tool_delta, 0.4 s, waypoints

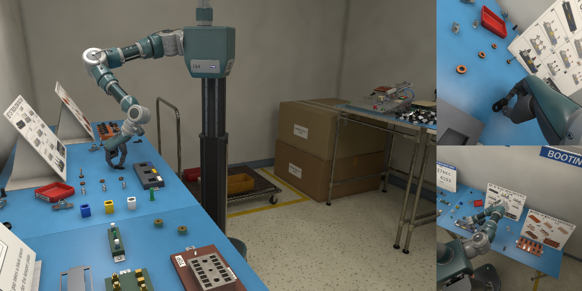R -404 472 1233, -4 98 17, -92 3 -40, 5, tips 15 33 124, 16 63 125, 6 44 63, -10 42 56, -22 41 51. Base. Camera 1389, 0 30 95, 100 -1 0

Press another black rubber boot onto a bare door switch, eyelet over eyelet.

R500500497499499500514t500490500i499508500m500499511r500498507l500498505 B501500500
